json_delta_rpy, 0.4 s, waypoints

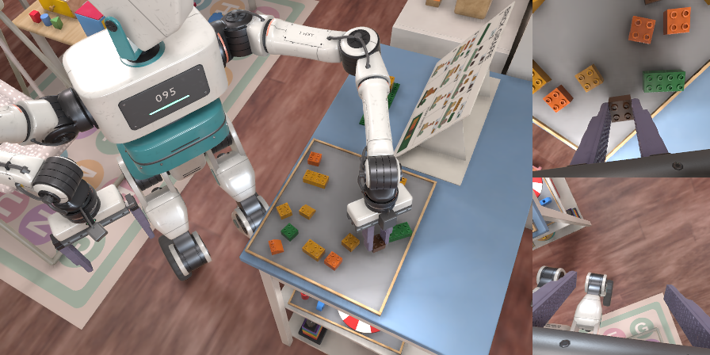R 369 -241 990, 0 0 -100, 0 -100 0, 128. L 591 268 826, 8 -1 -100, 16 99 0, 30. Camera 932 -99 1829, -53 20 -82, 50 86 -11

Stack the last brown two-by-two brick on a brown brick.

{"right": {"position": {"x": 0.0, "y": 0.1, "z": 0.1}, "rotation": {"roll": -0.1, "pitch": 0.0, "yaw": 0.0}}, "left": {"position": {"x": -114.1, "y": 85.9, "z": 0.8}, "rotation": {"roll": -0.2, "pitch": 0.5, "yaw": -15.9}, "grip": 0.00}}
